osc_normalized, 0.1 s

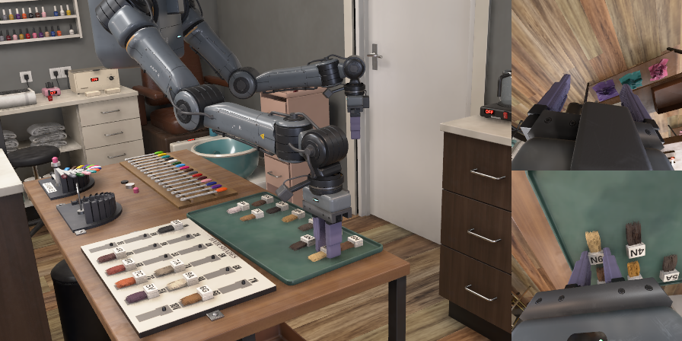R 539 -616 19, 0 0 -100, -62 78 0, 25. L 614 183 56, 0 0 -100, 0 -100 0, 94. Base. Camera 573 -1651 511, -15 94 -30, 99 14 -7

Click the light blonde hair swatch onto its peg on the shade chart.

[-0.003, 0.005, 0.044, 0.000, 0.000, 0.000, 0.98, 0.000, 0.000, 0.000, 0.000, 0.000, 0.000, -1.00, 0.000, 0.000, 0.000]
